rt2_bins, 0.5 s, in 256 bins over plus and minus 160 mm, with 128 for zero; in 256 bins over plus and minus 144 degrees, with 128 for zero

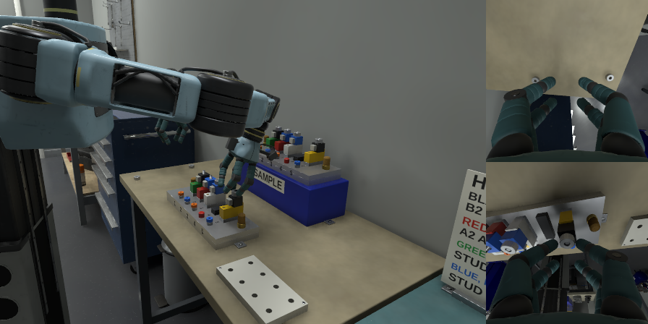R 403 -6 970, -37 -6 -93, 18 -98 -1, 24, tips 18 -20 131, 19 20 131, -19 20 131, -19 -20 131. L 261 445 991, 0 0 -100, -91 -43 0, 32, tips 18 24 131, 19 -24 131, -19 -24 131, -19 24 131. Base. Camera 264 -788 1288, 20 93 -30, 98 -21 2

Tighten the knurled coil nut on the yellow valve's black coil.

0 138 121 128 128 128 185 200 128 128 128 128 128 128 128 128 128 128 128 128 128 128 128 128 128 128 181 128 128 128 128 128 128 128 128 128 128 128 128 128 128 128
